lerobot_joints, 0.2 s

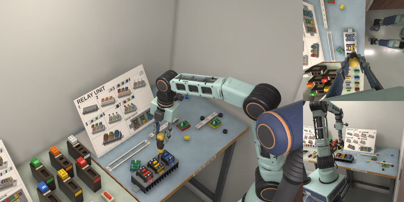R joints -41 12 -25 99 7 69 84, 451 157 268, 1 3 -100, -94 -34 -2, 31. Torso joints 365. Base. Camera -337 883 1382, 58 -49 -65, -62 -78 4
{"j1.pos": -41.0, "j2.pos": 12.3, "j3.pos": -25.0, "j4.pos": 98.8, "j5.pos": 7.2, "j6.pos": 69.3, "j7.pos": 84.4, "grip.pos": 22, "t1.pos": 365.5, "forward.pos": 0.0, "left.pos": 0.0, "turn_left.pos": 0.0}

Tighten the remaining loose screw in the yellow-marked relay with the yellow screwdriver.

{"j1.pos": -45.3, "j2.pos": 13.0, "j3.pos": -29.6, "j4.pos": 98.9, "j5.pos": 7.6, "j6.pos": 68.9, "j7.pos": 111.0, "grip.pos": 16, "t1.pos": 365.7, "forward.pos": 0.0, "left.pos": 0.0, "turn_left.pos": 0.0}
